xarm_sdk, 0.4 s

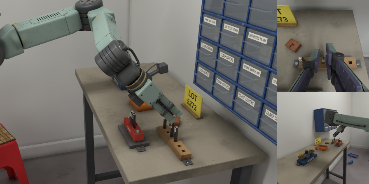R 598 -440 100, 66 -23 -72, -33 -94 0, 13. Base. Camera 22 -990 508, 58 71 -40, 78 -62 3
arm.set_servo_cartesian([598.5, -440.4, 99.7, -179.9, -44.3, -19.5])
arm.set_gripper_position(89)
base.move(0.0, 0.0, 0.0)

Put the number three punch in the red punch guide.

arm.set_servo_cartesian([600.9, -442.2, 87.7, -180.0, -44.3, -19.5])
base.move(-0.1, 0.0, 0.0)
